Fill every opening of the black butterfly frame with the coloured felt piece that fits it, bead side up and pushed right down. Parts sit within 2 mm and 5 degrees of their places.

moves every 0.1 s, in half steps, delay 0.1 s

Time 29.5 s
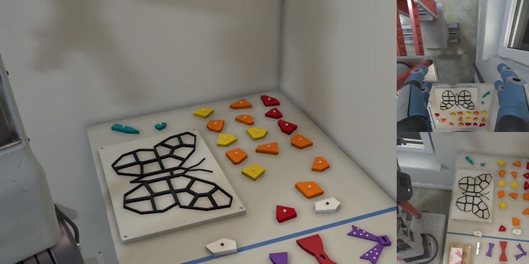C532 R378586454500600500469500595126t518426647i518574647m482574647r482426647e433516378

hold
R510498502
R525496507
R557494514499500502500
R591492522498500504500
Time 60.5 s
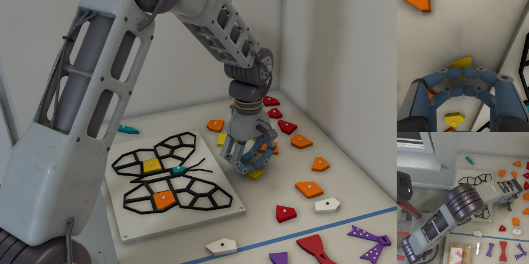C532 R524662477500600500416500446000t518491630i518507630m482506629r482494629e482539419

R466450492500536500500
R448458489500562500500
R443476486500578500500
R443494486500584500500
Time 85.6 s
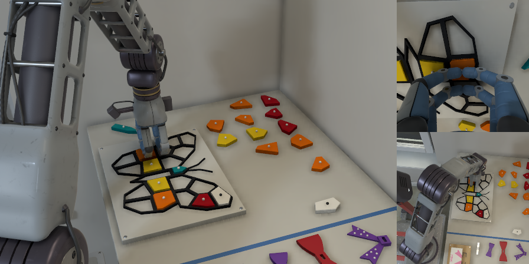C532 R469660492500600500469500595000t518491630i518507631m482507631r482493631e455534424

Rt500496500i500505500m500505500r500496500
Rt500494500i500507500m500507500r500493500
Rt500496501
Rm500504500
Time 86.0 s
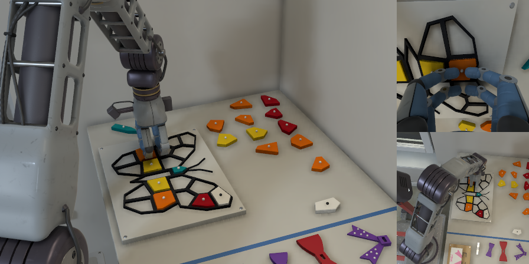C532 R469660492500600500469500595011t518486630i518513630m482512630r482488630e455534424

hold
R498494504
R493484512
R481478533500510500500
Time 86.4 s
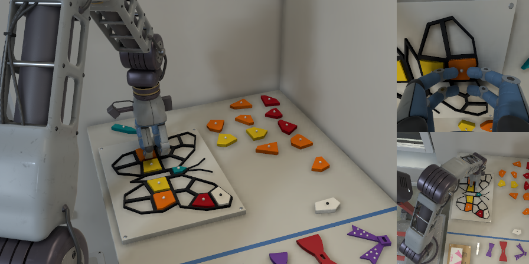C532 R469660492500600500469500595014t518485631i518515630m482514630r482485630e455534424

R466480564500526500500
R453488589500542500500
R446496601500554500500
R444502600500556500500
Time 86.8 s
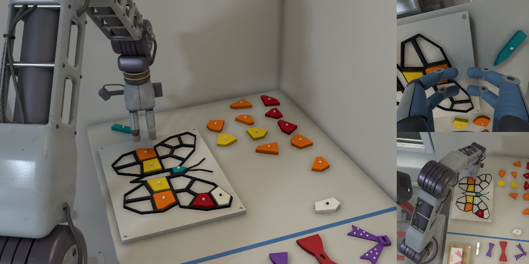C532 R462656506500600500489500599014t518485631i518515630m482515630r482485630e452537429

R447508593500552500500
R459514574500538500500
R475520548502520501500
R488518523
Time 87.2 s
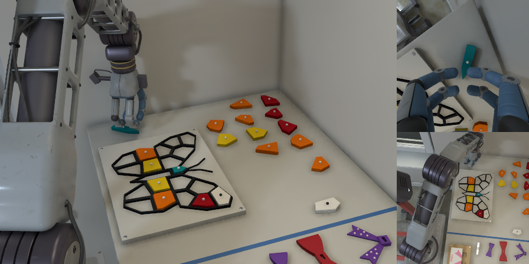C532 R452658523500600499521501598014t518485631i518515630m482515630r482485630e448547441

hold
R499502502
hold
hold
hold
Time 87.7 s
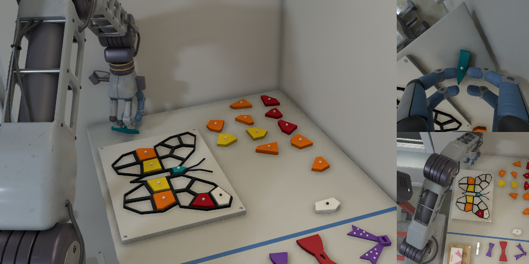C532 R451660525500600500522500598014t518485631i518515630m482515630r482485630e447550443

R500510500t500505499i500497500m500497500r500503500
R500518500t500507499i500495500m500495500r500505500
R500520500t500506500
R500516500i500495500m500495500r500505500
Rt500503500i500495500m500495500r500505500
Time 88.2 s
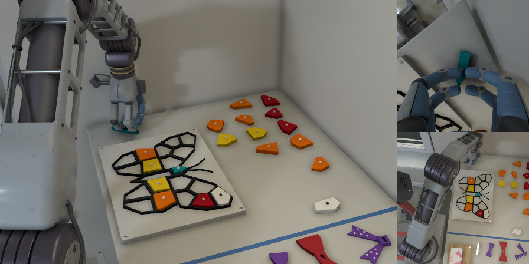C532 R451662525500600500522500598004t518491630i518511630m482511630r482489630e447551444

Rt500498500i500495500m500495500r500505500
Rt500499500i500499500m500499500r500501500
Rt500501499i500497498m500498498r500502498
Rt500504498i500497497m500496497r500504497
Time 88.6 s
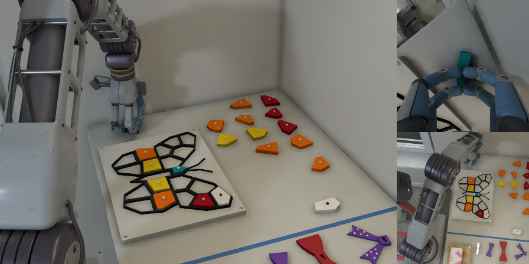C532 R451663525500600500522500598001t518491631i518508631m482507631r482493631e447551444

hold
Rt500504498i500495498m500495498r500504498
R500492500i500495497r500504498
R500476500i500494497
